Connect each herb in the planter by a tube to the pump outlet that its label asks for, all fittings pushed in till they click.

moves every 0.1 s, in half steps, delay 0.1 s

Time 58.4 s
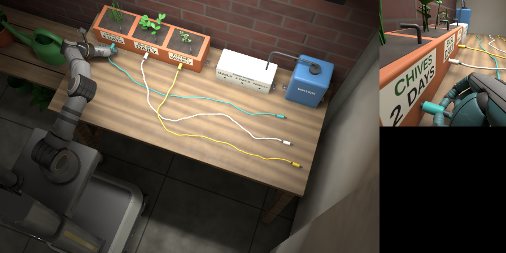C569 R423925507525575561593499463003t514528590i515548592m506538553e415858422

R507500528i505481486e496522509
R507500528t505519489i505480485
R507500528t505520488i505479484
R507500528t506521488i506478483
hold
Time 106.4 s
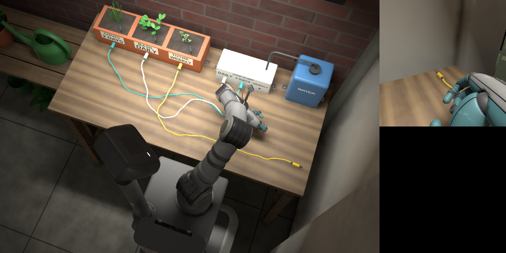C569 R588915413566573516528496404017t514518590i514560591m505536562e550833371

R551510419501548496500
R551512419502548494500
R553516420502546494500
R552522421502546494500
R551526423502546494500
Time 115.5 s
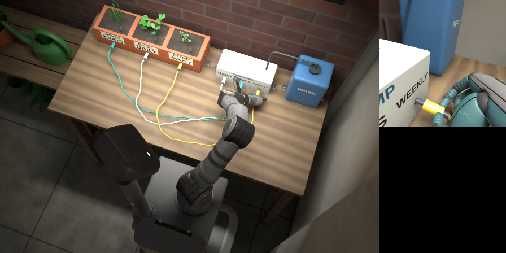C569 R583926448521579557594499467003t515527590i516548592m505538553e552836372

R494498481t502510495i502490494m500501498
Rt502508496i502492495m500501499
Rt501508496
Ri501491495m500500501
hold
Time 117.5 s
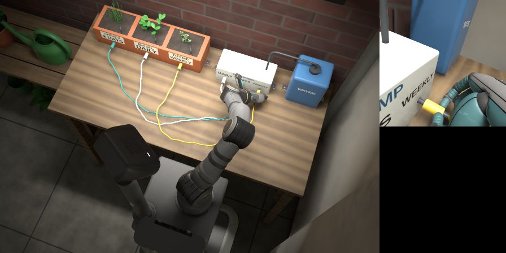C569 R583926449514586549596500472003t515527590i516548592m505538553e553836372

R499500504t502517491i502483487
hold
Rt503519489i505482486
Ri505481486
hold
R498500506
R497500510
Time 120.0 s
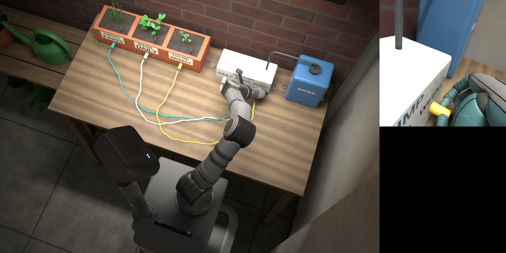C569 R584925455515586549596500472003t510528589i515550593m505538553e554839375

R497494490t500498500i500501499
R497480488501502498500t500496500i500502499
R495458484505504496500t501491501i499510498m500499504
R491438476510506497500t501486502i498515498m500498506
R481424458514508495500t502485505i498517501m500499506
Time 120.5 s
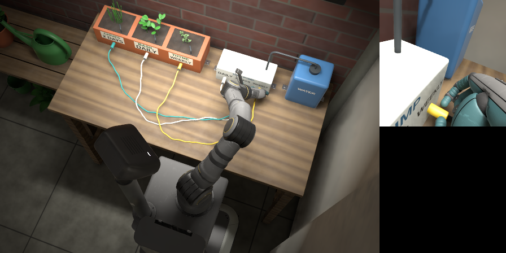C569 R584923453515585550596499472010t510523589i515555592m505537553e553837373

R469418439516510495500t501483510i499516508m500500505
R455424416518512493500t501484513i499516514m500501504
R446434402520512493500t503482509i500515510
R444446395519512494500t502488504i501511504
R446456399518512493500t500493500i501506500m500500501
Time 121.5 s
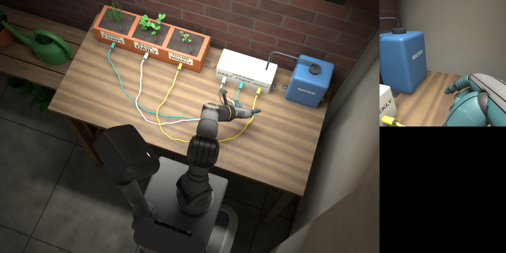C569 R569900424528571564591500460060t513490603i513589604m505537562e523814348

hold
hold
hold
hold
hold
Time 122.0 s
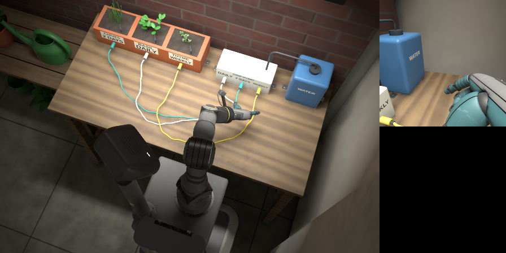C569 R568899423529571564591500459061t513489603i513589604m505537562e521814347

hold
hold
hold
hold
hold
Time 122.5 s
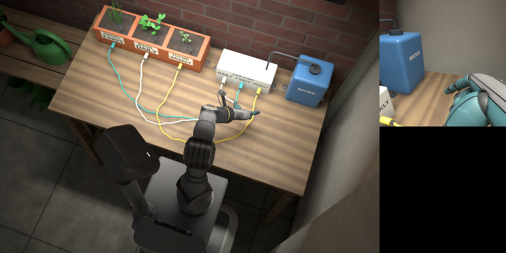C569 R568899423529571564591500459061t513489603i513589604m505537562e521814347

done
